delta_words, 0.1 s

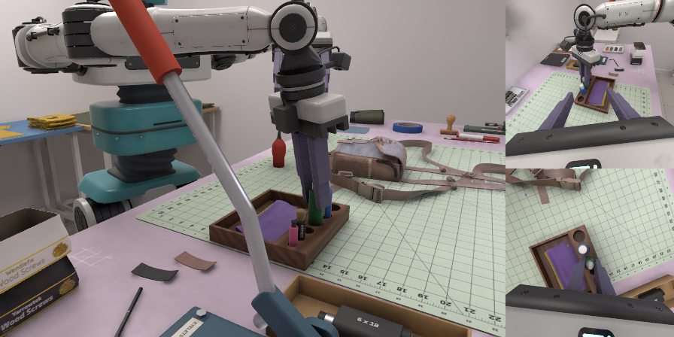R 102 214 543, 18 98 10, 47 0 -88, 22. L 95 62 729, -9 57 -81, -99 0 11, 80. Base. Camera 291, 0 30 96, 100 0 0

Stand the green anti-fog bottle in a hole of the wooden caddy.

R down 13 close 22 L right 0
